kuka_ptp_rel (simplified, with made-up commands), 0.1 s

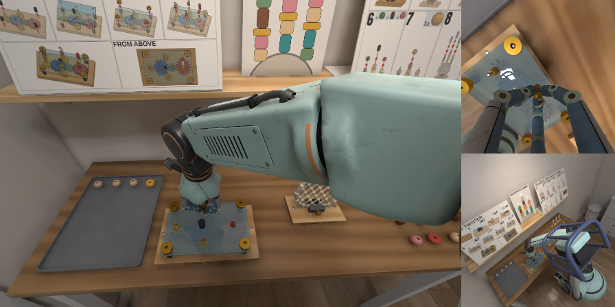R joints -38 5 102 -14 57 109, 401 259 73, 11 1 -99, 43 -90 4, 9, tips 0 -12 146, 11 6 146, -12 6 146. Torso joints 28. Base. Head -3 42. Camera 105 206 518, 74 -4 -67, -5 -100 0

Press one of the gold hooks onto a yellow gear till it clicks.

PTP_REL {A1 0.13, A2 0.07, A3 0.08, A4 0.02, A5 -0.18, A6 -0.10}
GRIP(20.4)
SET_thumb({thumb_x 0.0, thumb_y 2.0, thumb_z -1.5})
SET_index({index_x -2.5, index_y -1.5, index_z -2.5})
SET_middle({middle_x 2.5, middle_y -1.0, middle_z -2.5})
